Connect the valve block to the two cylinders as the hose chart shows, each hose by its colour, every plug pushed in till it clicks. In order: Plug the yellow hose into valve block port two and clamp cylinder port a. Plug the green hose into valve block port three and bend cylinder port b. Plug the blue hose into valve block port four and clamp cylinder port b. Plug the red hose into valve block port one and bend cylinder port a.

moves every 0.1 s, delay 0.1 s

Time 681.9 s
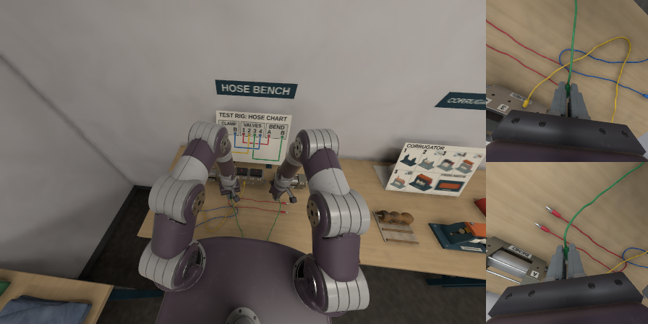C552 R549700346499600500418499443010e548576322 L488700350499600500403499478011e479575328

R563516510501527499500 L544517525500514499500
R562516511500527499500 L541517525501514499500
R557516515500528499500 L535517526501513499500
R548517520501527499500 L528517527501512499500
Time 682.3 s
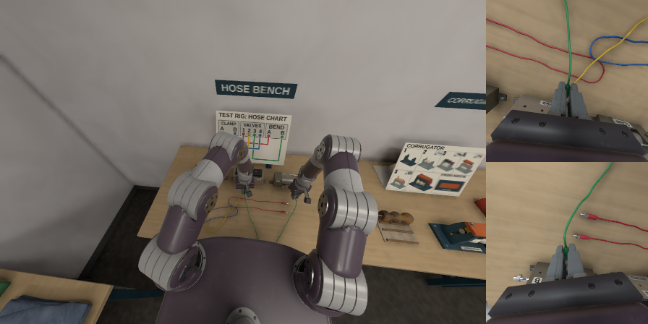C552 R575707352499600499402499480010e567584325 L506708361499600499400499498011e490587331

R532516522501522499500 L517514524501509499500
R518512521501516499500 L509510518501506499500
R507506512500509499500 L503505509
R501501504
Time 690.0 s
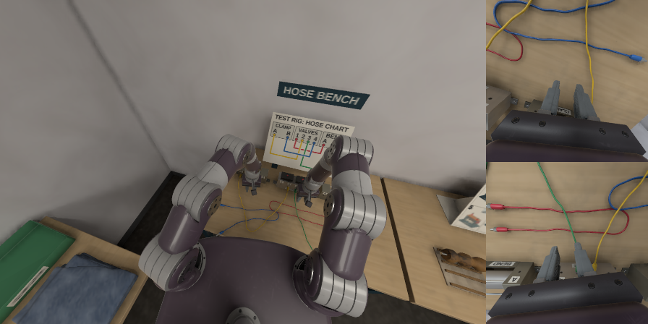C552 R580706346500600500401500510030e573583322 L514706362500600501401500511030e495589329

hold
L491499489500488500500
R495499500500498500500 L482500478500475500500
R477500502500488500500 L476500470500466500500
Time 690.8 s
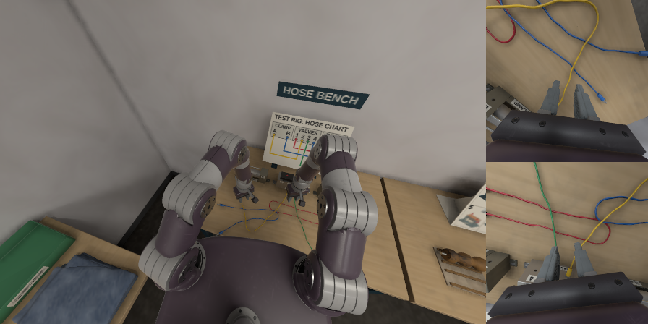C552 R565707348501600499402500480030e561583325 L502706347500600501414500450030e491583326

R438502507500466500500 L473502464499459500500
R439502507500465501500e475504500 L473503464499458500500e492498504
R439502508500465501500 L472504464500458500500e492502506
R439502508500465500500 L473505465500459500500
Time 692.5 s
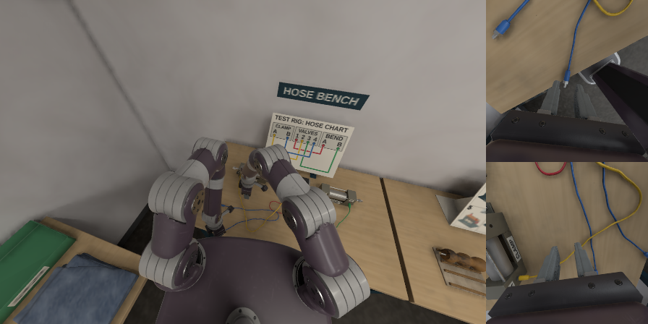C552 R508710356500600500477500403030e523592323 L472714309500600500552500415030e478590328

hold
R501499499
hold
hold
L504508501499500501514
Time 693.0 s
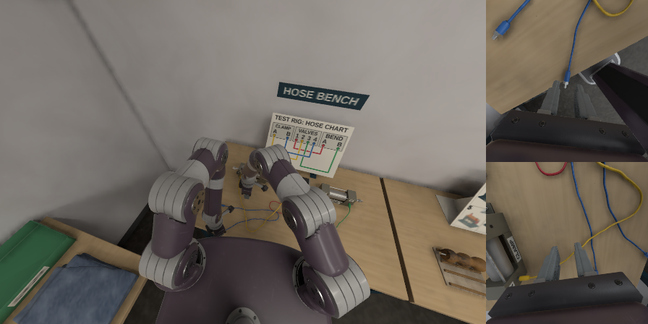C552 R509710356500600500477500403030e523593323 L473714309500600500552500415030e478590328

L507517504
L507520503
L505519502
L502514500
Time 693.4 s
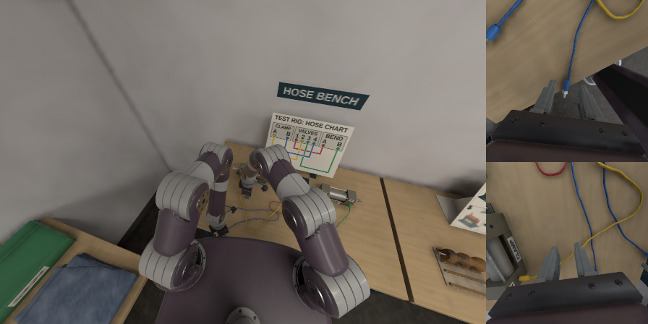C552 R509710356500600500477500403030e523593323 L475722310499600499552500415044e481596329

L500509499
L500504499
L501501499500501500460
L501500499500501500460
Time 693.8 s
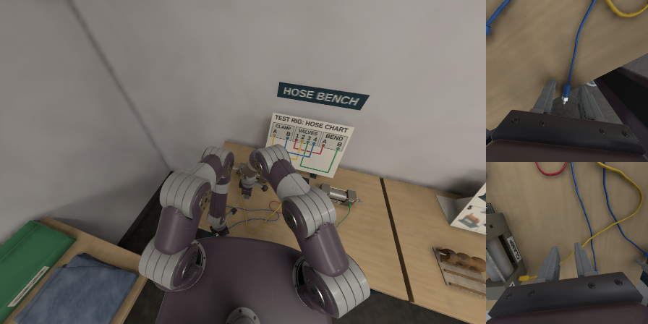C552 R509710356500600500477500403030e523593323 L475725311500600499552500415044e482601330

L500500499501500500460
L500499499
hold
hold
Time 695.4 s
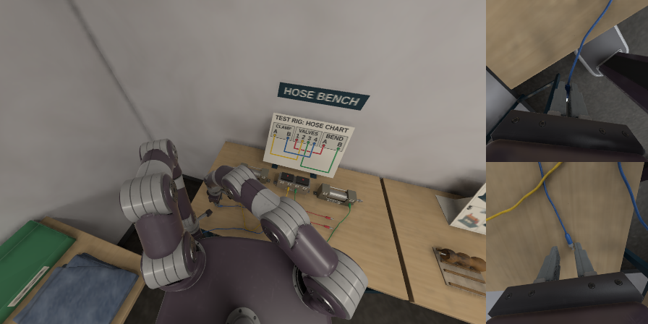C552 R469714347501600500478500402030e501605312 L448714304500600500552500414011e441591328

hold
hold
hold
hold
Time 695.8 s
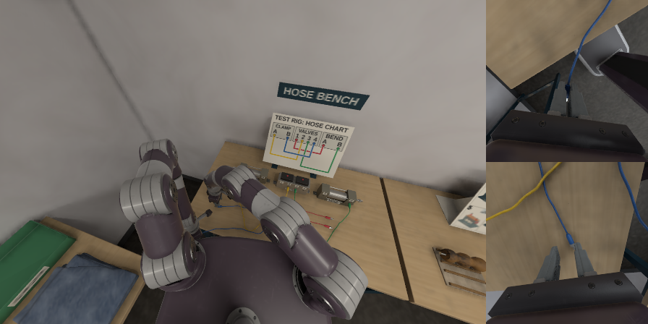C552 R468714347500600500478500402030e500605312 L447714304499600500552500414011e440592328

hold
hold
hold
hold
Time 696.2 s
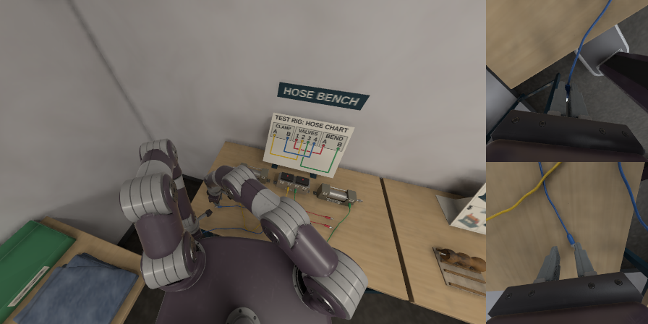C552 R468714347500600500478500402030e500605312 L447714304499600500552500414011e440592328

hold
hold
R502506496500490500514
R503514492500481500500
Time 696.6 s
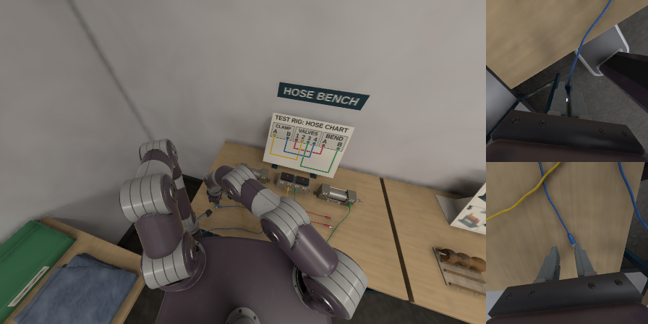C552 R468715347500600500480500402036e500605312 L447714304499600500552500414011e440592328

R504520492500481500500
R504523494501486500500
R503518496501493501500
R501510498
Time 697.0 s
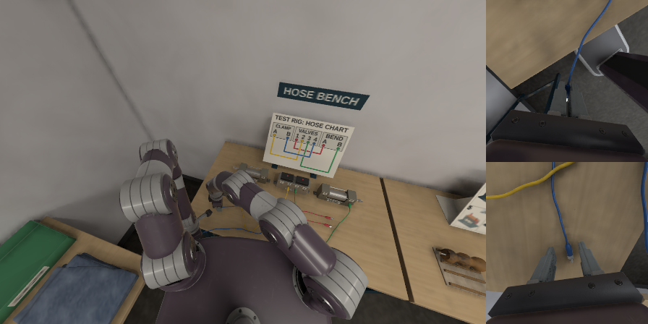C552 R470724344500600500504500400044e500611312 L447714304499600500552500414011e440592328

R501505499500500500500
R501501499500500500460
R501499499500500500460
R501499499500500500474
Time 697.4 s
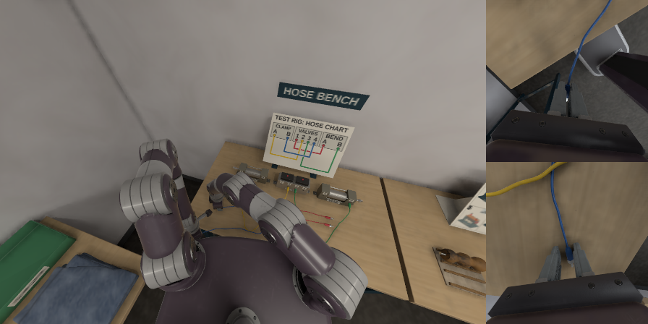C552 R470726344500600500505500400013e500614312 L447714304499600500552500414011e440592328

hold
hold
hold
R501497499 L501496499
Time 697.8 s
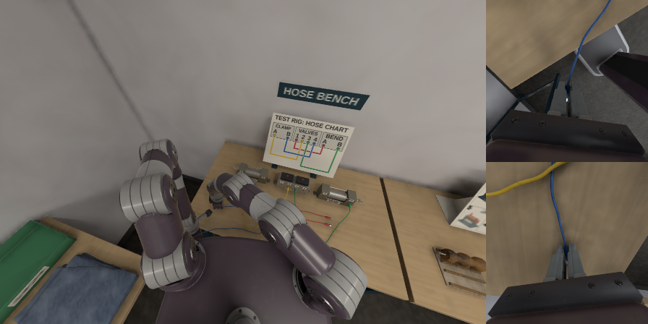C552 R470726344500600500505500400011e500614312 L447714304499600500552500414011e440592328

R501482499 L501480499
R501465499 L501464499
R501451498 L501460498500500499500
R501444498 L501466498
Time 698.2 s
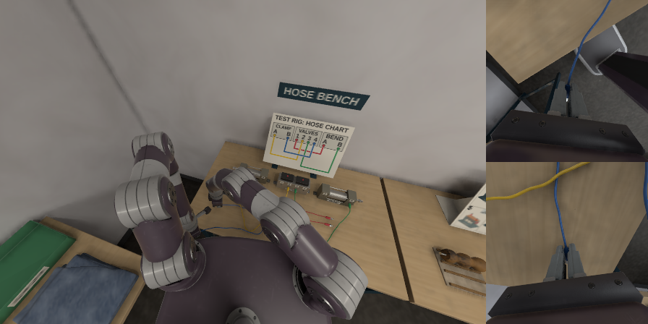C552 R470716344499600500505500400011e500607312 L447704304500600500551500414011e441583325

R501450498 L501480499
R502463499
R502480500 L501499500
R501493500
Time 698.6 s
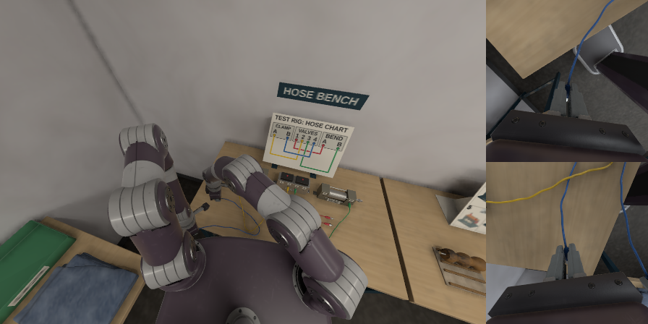C552 R470697345499600500505501400011e502589310 L447697305500600500552500414011e442572321

hold
hold
hold
hold
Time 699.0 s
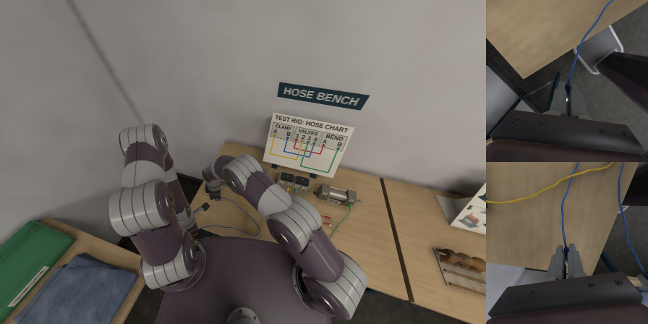C552 R470697344500600500505500400011e503588309 L447697304500600500552500414011e442572320

hold
B504493494
B510481483
B516468471
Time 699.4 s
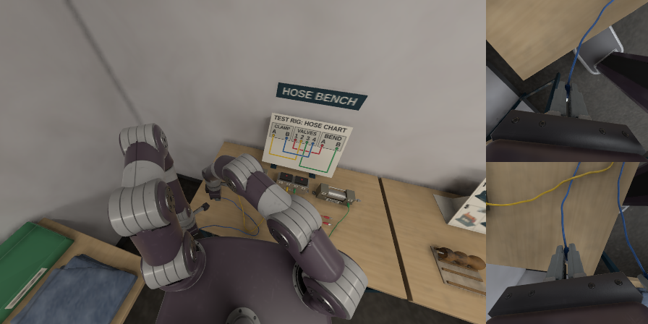C551 R471697345501600500505500400011e504588310 L449697305501600500552500414011e443572321

B521457461
B524451456
B524451456
B521457461
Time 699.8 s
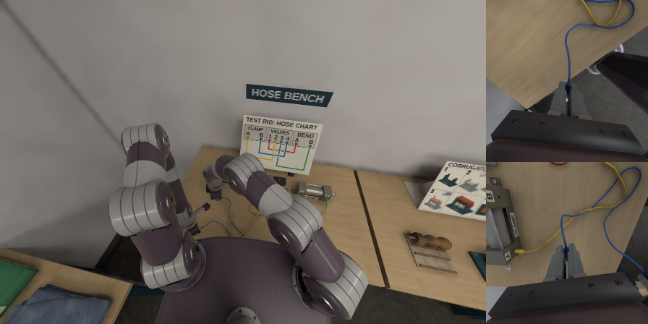C552 R470697344499600500505500400011e499588308 L448697304500600500551500414011e439572318

B517466469
B511480481
hold
hold
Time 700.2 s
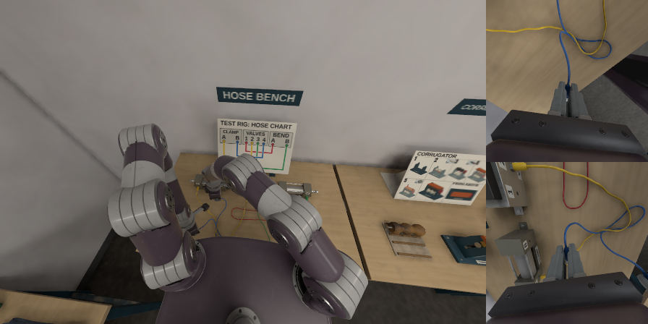C552 R468697343499600500505500400011e499588308 L446697303500600500552500414011e438572319

hold
hold
hold
hold
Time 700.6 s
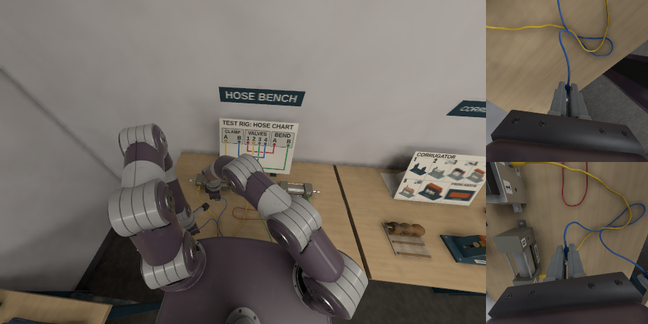C552 R470697344500600500505500400011e504588310 L448697304501600500552500414011e443572321

hold
hold
L499499498
hold
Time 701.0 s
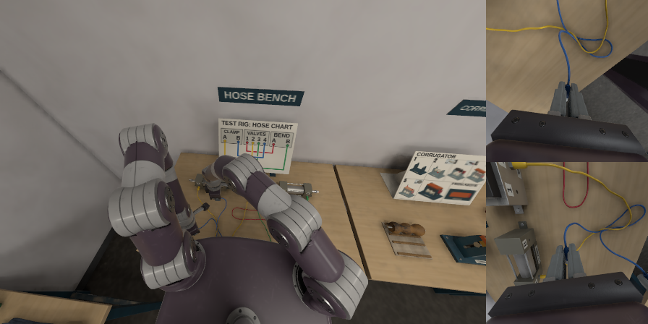C552 R470697344500600500505500400011e502588309 L447697304500600500552500414011e442572320

hold
hold
hold
hold
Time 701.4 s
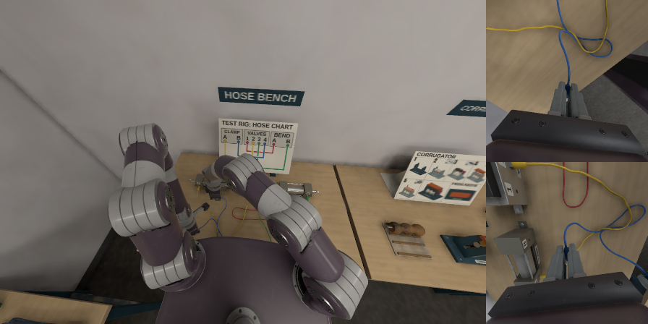C552 R470697344500600500505500400011e502588309 L447697304500600500552500414011e442572320

hold
hold
hold
hold
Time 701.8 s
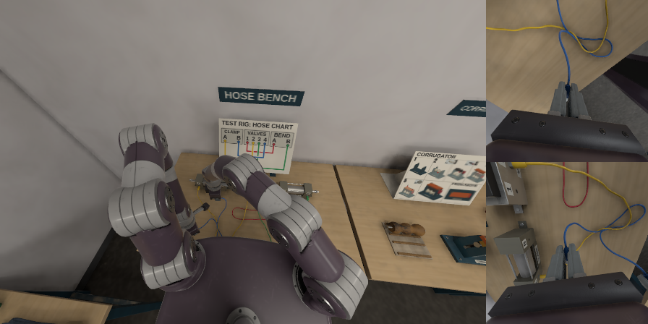C552 R470697344500600500505500400011e503588309 L447697304500600500552500414011e442572320

hold
hold
hold
hold
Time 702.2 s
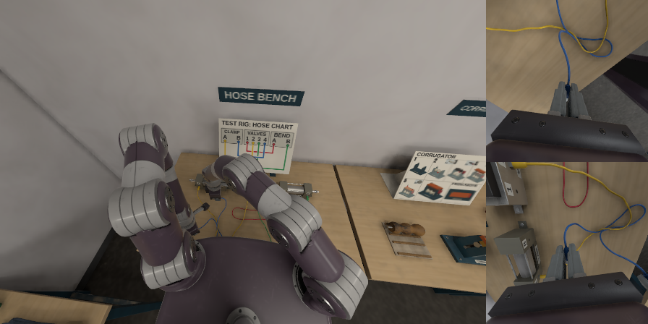C552 R470697344500600500505500400011e503588309 L447697304500600500552500414011e442572320

hold
hold
hold
hold
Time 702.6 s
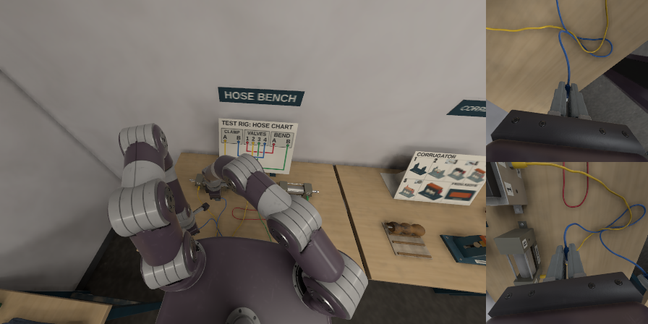C552 R470697344500600500505500400011e503588309 L447697304500600500552500414011e442572320

hold
hold
hold
hold
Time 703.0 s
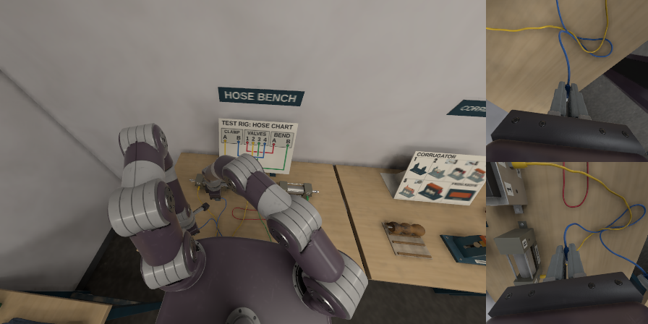C552 R470697344500600500505500400011e503588309 L447697304500600500552500414011e442572320

hold
hold
hold
R511497498500508500500 L505497509500511500500
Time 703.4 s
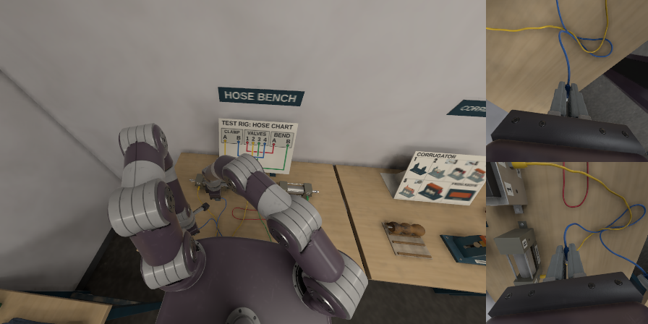C552 R470697344500600500505500400011e503588309 L447697304500600500552500414011e442572320

R522495498500517500500 L509495519500523500500
R533494498500526500500 L513494527500533500500
R541494497500532500500 L515495533501539500500
R544497497500534500500 L516497534501541500500
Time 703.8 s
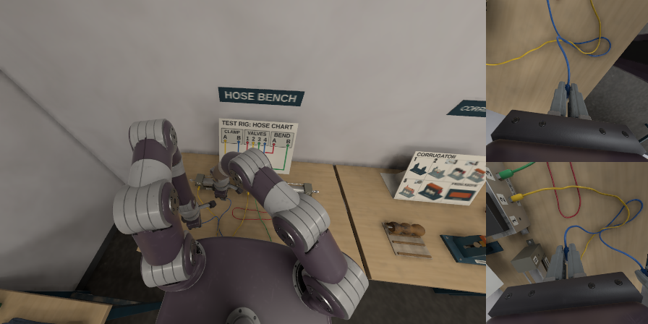C552 R480695344499600500475500403011e507584310 L451695314500600500516500401011e449569322

R545500497499535500500 L516499534500542500500
R544504497499535499500 L515502533500542499500
R545508498500535499500 L514506533500542499500e512507512
R546514499500535499500 L514511532501542500500
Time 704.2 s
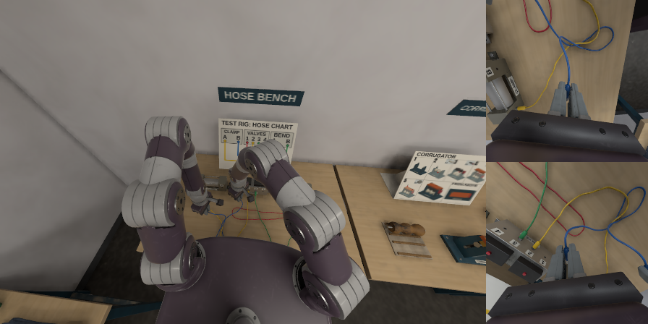C552 R499696343500600500430500429011e516578313 L458696329500600500454500411011e457568324

R546519500500534500500 L515515531501542500500
R546523501500533500500 L515520530501542500500
R545525503500533500500 L515523531501542500500
R539525509500530499500 L515525534500540500500
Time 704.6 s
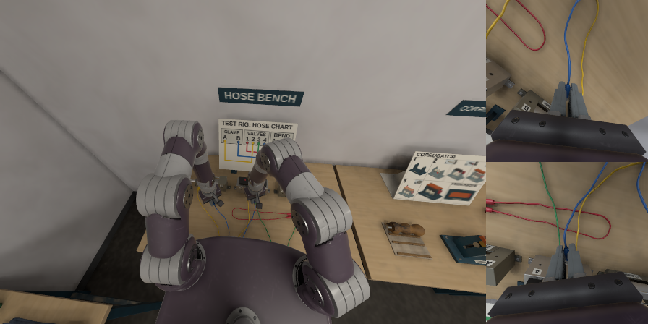C552 R519706344499600500404499473011e527582319 L464704343499600500410499457011e462576331

R531522515501526499500 L515525534500537499500
R521516518501518500500 L512520530501529499500
R511510516501510500500 L508514523501519499500
R504505508501505499500 L504507512501509500500
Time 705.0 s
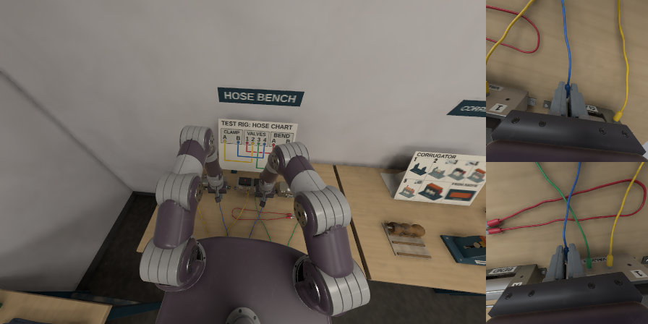C552 R530715350499600500400499507011e536591324 L469714356500600499400500505011e467587339

R501501502
hold
hold
hold
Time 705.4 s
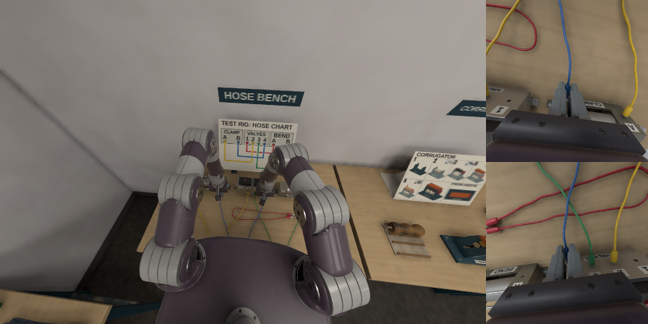C552 R531715352500600500400500510011e536593326 L470715359500600500400500510011e468590340

hold
hold
hold
hold
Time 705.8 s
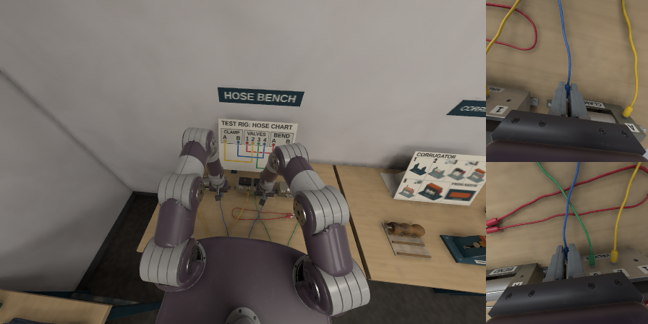C552 R531715352500600500400500510011e536593326 L470715359500600500400500509011e468590340

hold
hold
hold
hold
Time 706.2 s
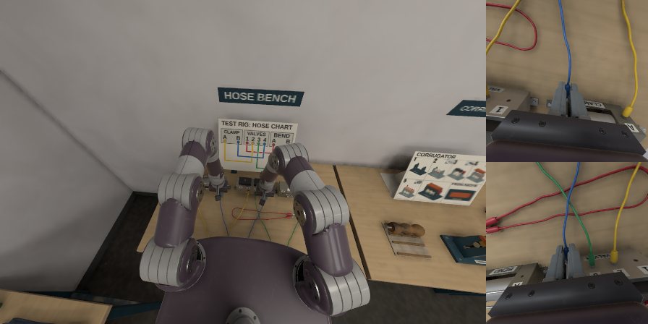C552 R531715352500600500400500510011e536593326 L470715359500600500400500509011e468590340

hold
hold
hold
R500501502499500501500 L500501503500501499500
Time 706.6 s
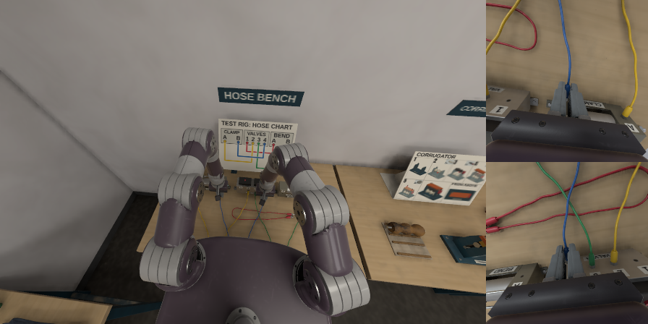C552 R531715352500600500400500510011e536593326 L470715359500600500400500509011e468590340

R499503506498500501500 L499503507
R500502507498500501500 L499502509
R501500506 L500500509
R501499506 L501498508
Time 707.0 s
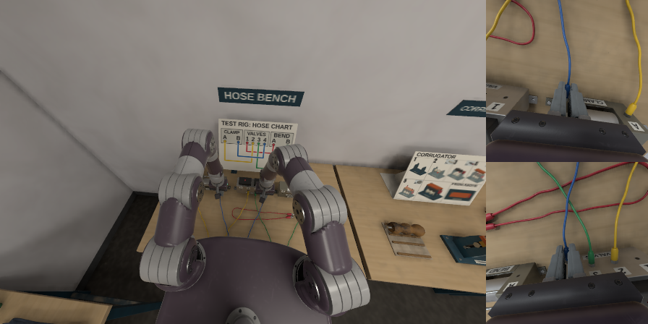C552 R530717354499600498400500509011e537595327 L470716362501600500401501510011e467592341

R502499507 L502498508
R501499510 L501499511
R502499512 L501499513
R502499513 L502499514
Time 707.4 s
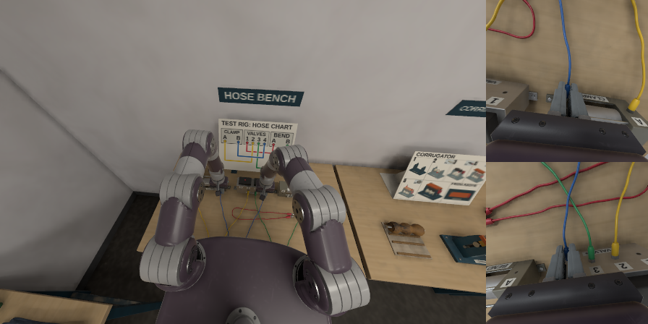C551 R531717358499600497400499509011e538597329 L470716366501600498401501510011e467593342

R502499514 L502499515
R501499511
hold
R501499506 L501499507
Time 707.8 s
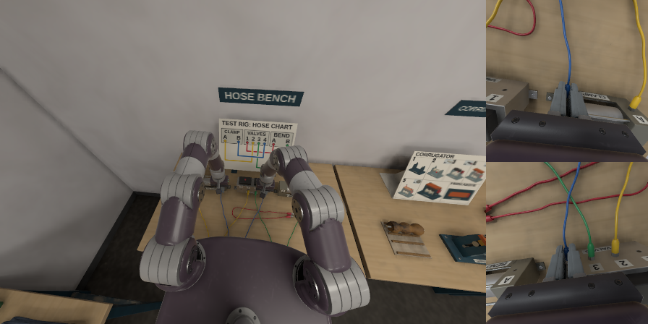C551 R531717360499600496400499509011e539598331 L471716368501600497401501510011e467595344

R500499502 L500499503
R500499499 L500499500
R500499498 L500499499
R500499497 L500499499
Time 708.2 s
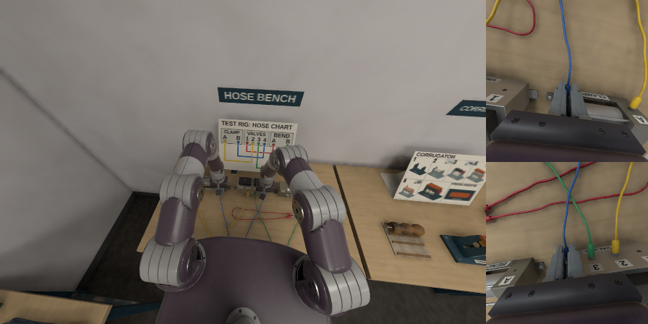C552 R531717358499600497400499510011e538597328 L470716366501600499401501510011e467593342

hold
hold
R500499498500500500519 L500499499500500500519
hold
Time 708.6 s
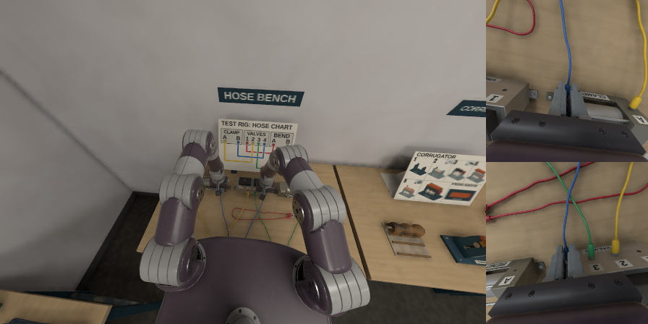C552 R531717358499600498400499510011e538597327 L470716366501600499401501510011e467593341

hold
hold
hold
hold
R501491496 L501492496
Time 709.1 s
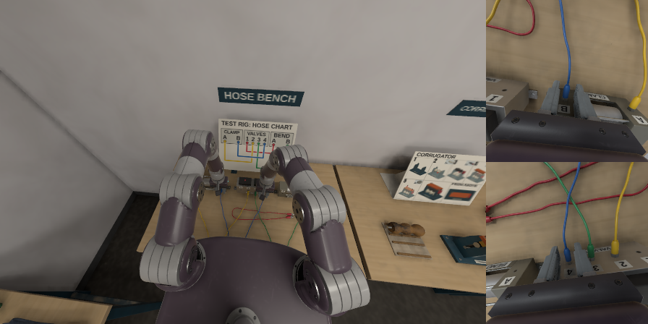C552 R531717358499600498400499510030e538597328 L470716366501600499401501510030e467593341

R501478491502502499500 L501479492501501501500
R510475483502511499500 L509474486501510501500
R525482476501524499500 L522481480501523500500
R536492472500535500500 L533491479500533500500
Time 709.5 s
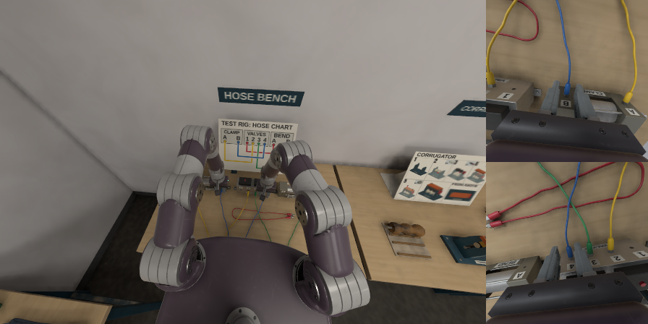C552 R533710354500600500401500516030e539588325 L472709363500600500401500516030e469586338

R540500472500539500500 L538499480499537501500
R541504473500540500500 L538503481499539500500
R541506473500541500500 L537503481500539500500
R540509473499540500500 L537502480500538500500
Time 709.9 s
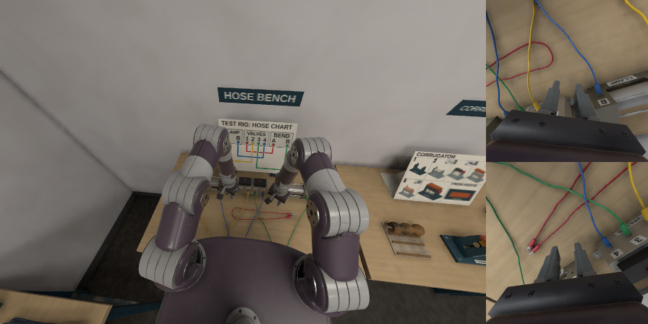C552 R548709343500600501425500566030e549584323 L486708354499600500424499564030e480584335

R538512473499538500500 L537502480500538499500
R533512476500533500500 L537503480499538499500
R524509483500524500500e520509491 L537503480499538500500e516503494
R514506490500514500500e512506492 L533502482500535500500e526504485
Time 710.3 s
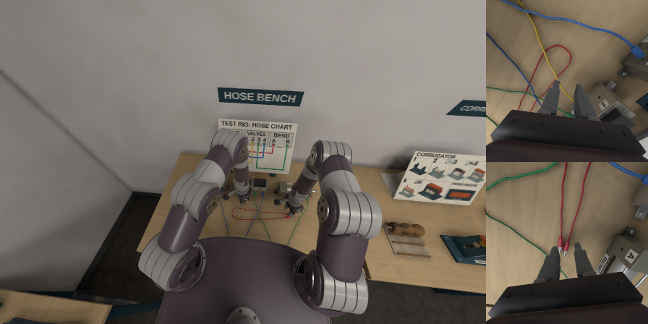C552 R564713332500600500471500596030e562586322 L503709346499600500471499596030e494585330

R505502496500506499500e504503497 L527502485500529500500
L518501490500519499500
L507500495500508499500
hold
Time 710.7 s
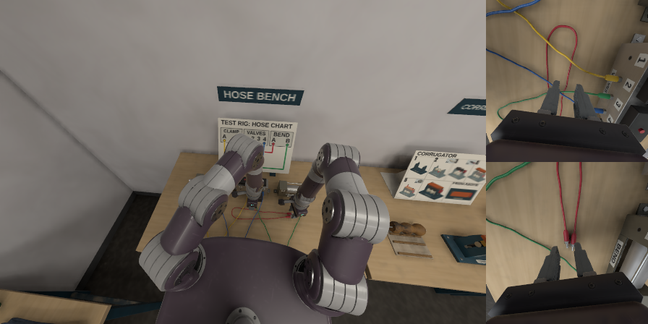C552 R568713330500600500484500599030e565587320 L515709340499600501514500599030e502585324

R499499499
R499499499500500500500e500500502
Re501500505 Le501500501
hold
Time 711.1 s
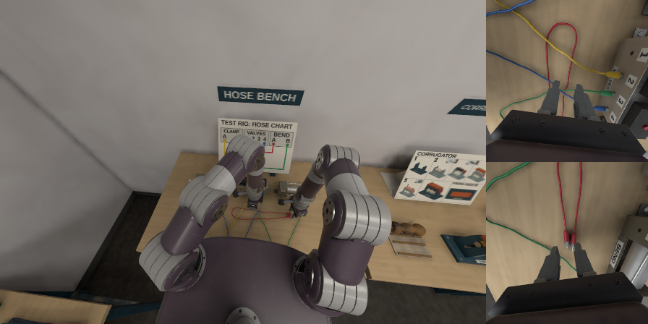C552 R568714330500600500484500599030e565587319 L515709340500600501516500599030e503585324

L499500499
hold
hold
hold
hold
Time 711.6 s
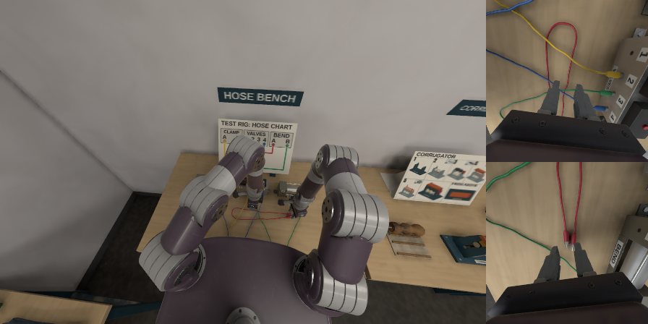C552 R568715330500600500484500599030e565588320 L515710340500600501515499599030e503586324

R499499499 L498499499
hold
hold
hold
R484506494500503500500e487508495 Le500500501
